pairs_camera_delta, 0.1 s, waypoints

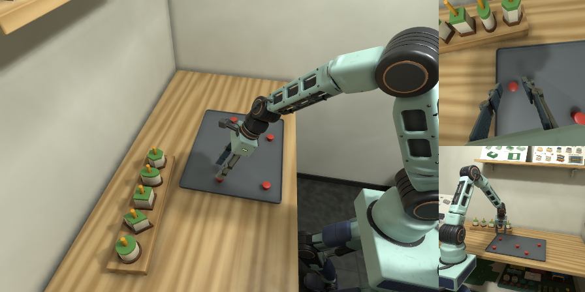R 6 74 917, -46 63 63, -2 -71 70, 52. Base. Camera 1606, 1 -70 -71

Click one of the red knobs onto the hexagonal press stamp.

position x=+0 y=+4 z=+3 | base forward=+0 left=+1 turn_left=+0.0
